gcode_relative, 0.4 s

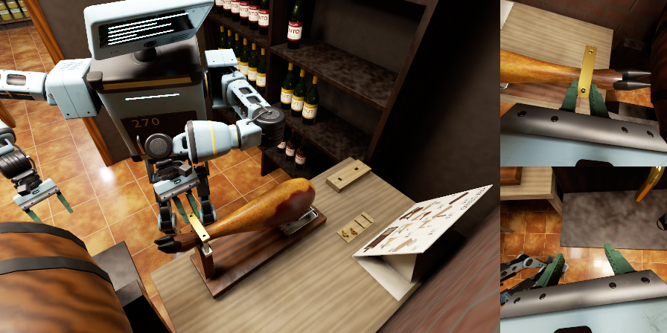R 338 -368 175, 42 32 -85, 61 -79 1, 75. L 516 85 308, 57 25 -78, 40 -91 0, 21. Base. Camera 984 152 942, -70 15 -70, 20 98 1

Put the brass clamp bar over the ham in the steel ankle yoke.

T2 G91 G1 X0.8 Y0.2 Z-8.0 A0.0 B0.0 C0.0 S0.0
